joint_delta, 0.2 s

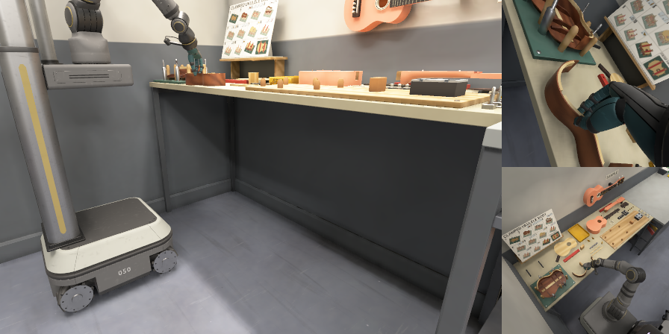R joints 79 38 55 122 9 17 -72, 444 -101 851, 0 0 -100, 87 49 0, 3, tips 13 32 105, 18 47 106, 3 48 105. Torso joints 527. Base. Camera -202 -1305 877, 58 75 -32, 79 -62 -1

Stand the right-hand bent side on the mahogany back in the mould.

R507490509501504508503497t501509497i500494498m500498499 B500500500
